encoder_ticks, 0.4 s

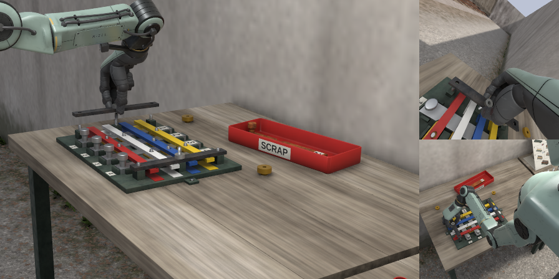R joints 6 19 76 37 -94 -86, 585 72 71, 0 1 -100, 11 99 1, 18, tips 19 37 148, 31 75 150, 8 74 150, -13 51 67. Torso joints 827. Base. Camera -262 -1365 501, 59 75 -30, 78 -62 1
2117,2268,2908,2474,982,1064,18,19,37,148,31,75,150,8,74,150,-13,51,67,827,0,0,2048

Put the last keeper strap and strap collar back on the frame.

2117,2265,2907,2477,988,1059,3,22,65,138,29,62,145,7,61,144,-13,51,67,827,0,0,2048
